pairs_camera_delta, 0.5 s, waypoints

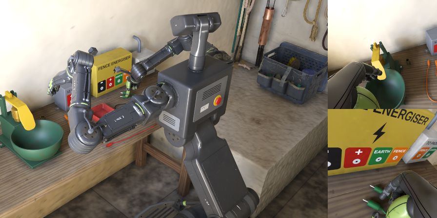R -198 -86 2203, -29 81 51, -4 -54 84, 15, tips 15 26 125, 15 68 125, 7 43 75, -10 40 67, -21 39 59. L -376 -61 1611, 0 74 67, 92 26 -29, 96, tips 15 12 123, 21 -106 124, 4 -106 125, -13 -107 122, -28 -104 102. Base. Camera 1181, 8 -83 -55

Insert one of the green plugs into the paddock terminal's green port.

R: position x=-6 y=+15 z=+12 rotation rx=+0.1 ry=+0.1 rz=+0.3 grip=+1 thumb thumb_x=+0 thumb_y=-1 thumb_z=+0 index index_x=+0 index_y=+0 index_z=+0 middle middle_x=+0 middle_y=+0 middle_z=+0 ring ring_x=+0 ring_y=+0 ring_z=+0 little little_x=+0 little_y=+0 little_z=+0 | L: position x=+1 y=+0 z=+0 | base forward=+0 left=+0 turn_left=+0.0
